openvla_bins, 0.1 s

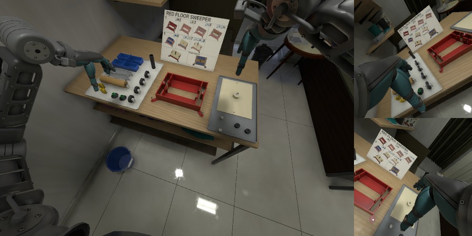R 214 -195 398, 0 48 88, 32 -83 45, 96, tips 15 -12 123, 21 106 124, 4 106 125, -13 107 122. L -297 -164 487, 0 48 88, -32 83 -45, 91, tips 15 12 123, 19 -106 124, 4 -83 122, -13 -89 122. Base. Head 19 61. Camera 1444, 0 -48 -88

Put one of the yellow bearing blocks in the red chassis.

128 128 128 128 128 128 255 128 128 128 128 128 128 128 128 128 128 128 128 128 128 128 128 128 128 188 128 128 128 128 128 128 128 130 122 129 130 113 128 128 128 128 128
